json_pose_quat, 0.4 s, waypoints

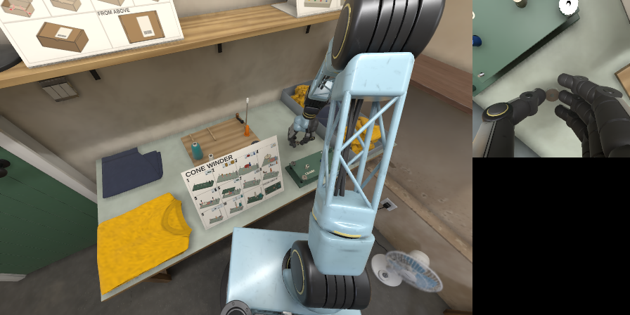R 683 -74 874, 0 -2 -100, 13 99 -2, 20, tips 0 -21 176, 30 19 178, 0 22 179, -30 18 178. Base. Camera 13 210 1595, 59 5 -81, 9 -100 0
{"arm": {"position": [0.683, -0.074, 0.874], "rotation": [0.002, -0.067, -0.998, 0.008], "gripper": 0.020, "thumb": [0.000, -0.021, 0.176], "index": [0.030, 0.019, 0.178], "middle": [0.000, 0.022, 0.179], "ring": [-0.030, 0.018, 0.178]}, "base": [0.000, 0.000, 0.000]}

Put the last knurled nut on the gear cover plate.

{"arm": {"position": [0.673, -0.109, 0.879], "rotation": [0.001, 0.090, -0.996, 0.008], "gripper": 0.005, "thumb": [0.000, -0.018, 0.175], "index": [0.030, 0.018, 0.178], "middle": [0.000, 0.015, 0.177], "ring": [-0.030, 0.017, 0.178]}}
